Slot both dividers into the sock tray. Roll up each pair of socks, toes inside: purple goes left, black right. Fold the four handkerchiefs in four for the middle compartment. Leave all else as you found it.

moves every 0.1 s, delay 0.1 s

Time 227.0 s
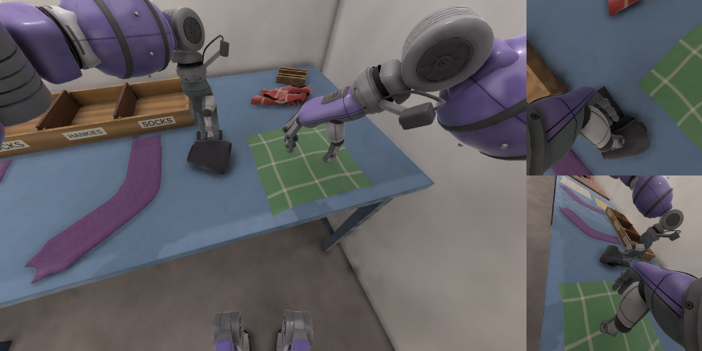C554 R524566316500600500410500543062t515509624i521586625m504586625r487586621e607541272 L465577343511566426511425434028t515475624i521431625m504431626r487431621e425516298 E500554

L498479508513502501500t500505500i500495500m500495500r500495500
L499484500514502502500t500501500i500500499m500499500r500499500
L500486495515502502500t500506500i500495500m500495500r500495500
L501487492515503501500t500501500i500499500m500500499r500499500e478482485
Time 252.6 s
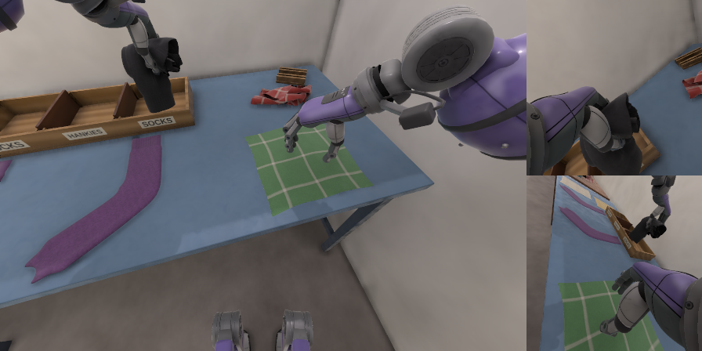C554 R524566316500600500410500543062t515509624i521586625m504586625r487586621e607541272 L433543372497597523511524404031t515476625i521431625m504431626r487431622e394506274 E500554

L477502529511501501500t500499499
L477504530512501502500
L479508529512500502500
L480512529512500501500
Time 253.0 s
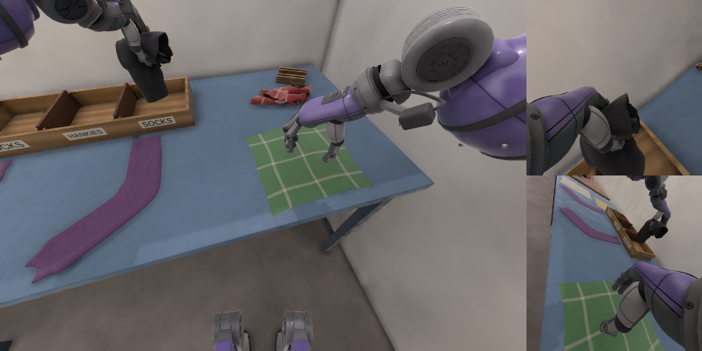C554 R524566316500600500410500543062t515509624i521586625m504586625r487586621e607541272 L423545385495592540510540409030t515476624i521431625m504431626r487431622e394511277 E500554

L483519526511501501500
L486525523511502501500
L489528520510502501500
L492527516508501501500
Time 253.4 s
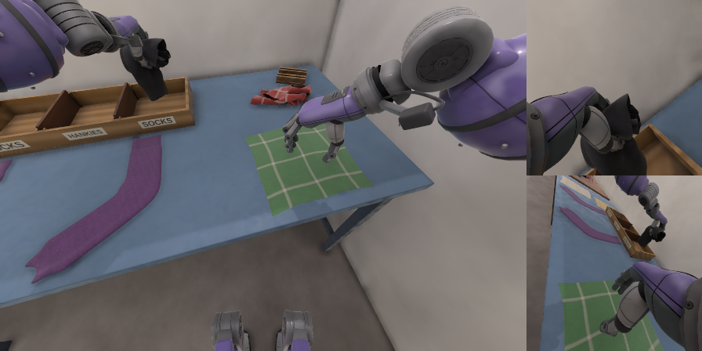C554 R524566316500600500410500543062t515509624i521586625m504586625r487586621e607541272 L416554397495584554507554416030t515476624i521431625m504431626r487431622e396520280 E500554

L495522511506501500500
L496516508505501500500t500499501
L498508504
hold
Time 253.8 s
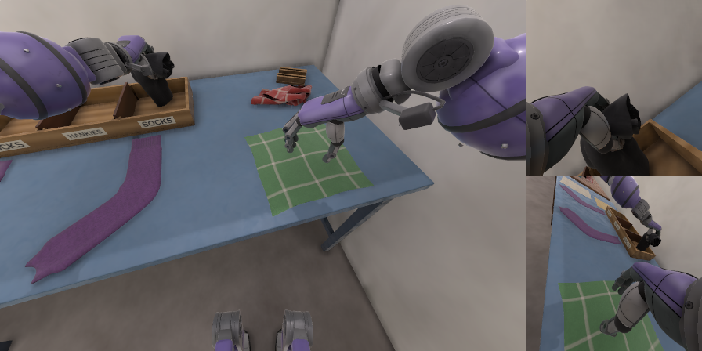C554 R524566316500600500410500543062t515509624i521586625m504586625r487586621e607541272 L414561402496580560506560421030t515476624i521431625m504431626r487431622e398527282 E500554

hold
hold
hold
Lt501499499
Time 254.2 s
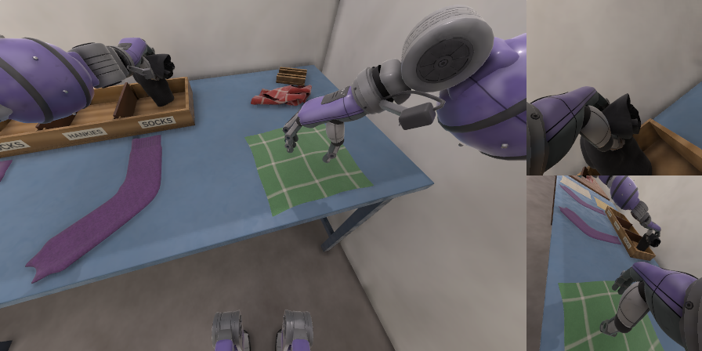C554 R524566316500600500410500543062t515509624i521586625m504586625r487586621e607541272 L414562402495579561506561421030t515476625i521431625m504431626r487431622e398528282 E500554

hold
hold
hold
Lt500499500
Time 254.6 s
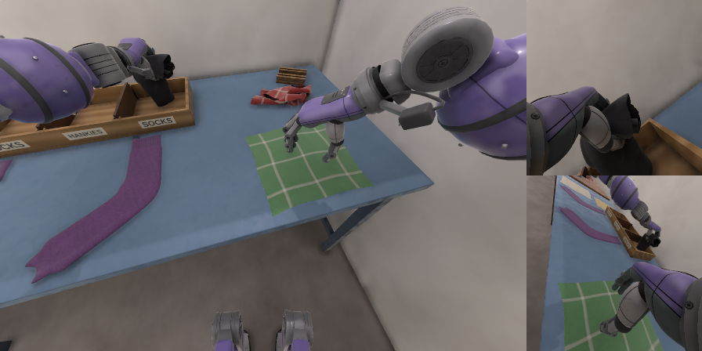C554 R524566316500600500410500543062t515509624i521586625m504586625r487586621e607541272 L414562402495579561506561421030t516475624i521431625m504431626r487431622e398528282 E500554

hold
hold
L501502497e498498498
L503504493t499500500
L504505489501500500500
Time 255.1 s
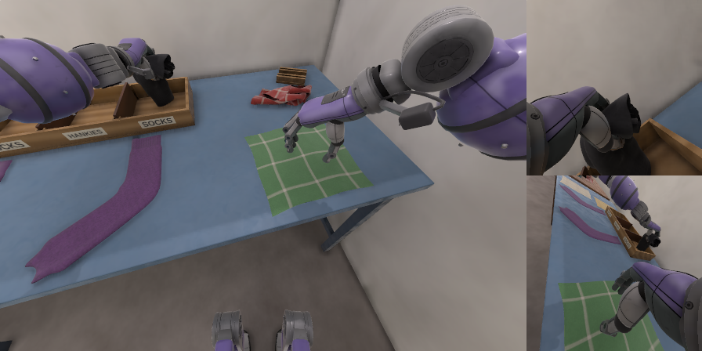C554 R524566316500600500410500543062t515509624i521586625m504586625r487586621e607541272 L414563401495579561506561421029t516475624i521431625m504431626r487431622e397528281 E500554

L505507486
L504509485498500500500
L504510486495500500500
L503511488493500499500
